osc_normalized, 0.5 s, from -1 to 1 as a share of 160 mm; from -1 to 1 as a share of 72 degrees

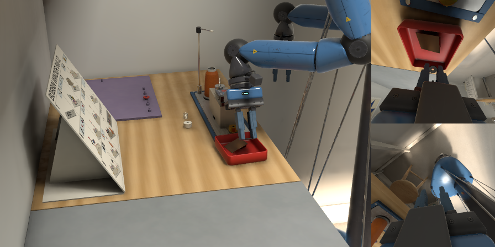R 258 -186 872, 0 0 -100, -94 -34 0, 33. L 161 311 881, -32 38 -87, -77 -64 0, 21. Base. Camera -351 1471 1480, 47 -78 -41, -86 -51 -3

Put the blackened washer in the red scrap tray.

[0.000, 0.000, 0.000, 0.000, 0.000, 0.000, 0.30, -0.060, 0.067, -0.161, 0.000, 0.000, 0.000, 0.66, 0.000, 0.000, 0.000]
